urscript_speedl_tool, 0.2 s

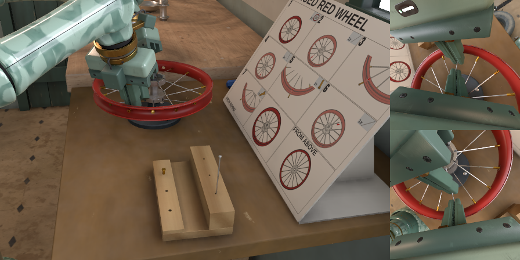R -107 330 666, 11 94 33, 95 0 -31, 3. L -95 327 702, 23 82 -53, -80 47 37, 0. Base. Camera 406, 2 50 87, 100 -3 0

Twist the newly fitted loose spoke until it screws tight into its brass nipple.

speedl(in_tool([0.000, 0.000, 0.000, 0.00, 0.00, 0.00]), a=5) # right
rq_move(255) # right
speedl(in_tool([0.001, -0.002, 0.000, 0.68, -0.03, 0.49]), a=5) # left
rq_move(254) # left
set_base([0.000, 0.000, 0.00])
